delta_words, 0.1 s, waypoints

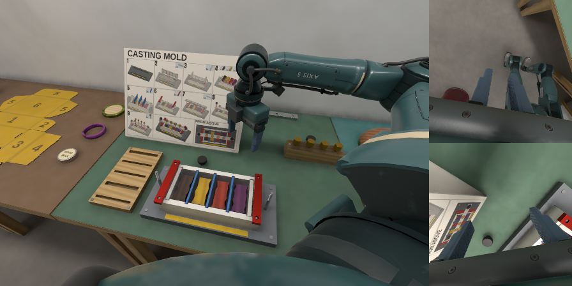R 81 357 397, 1 100 0, 57 0 -82, 90. L -421 227 2, 1 100 0, 84 -1 54, 27. Base. Camera 465, 0 69 72, 100 0 0

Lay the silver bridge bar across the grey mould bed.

R right 3 up 1 away 1 cw 1 L right 0 cw 1 B500500500
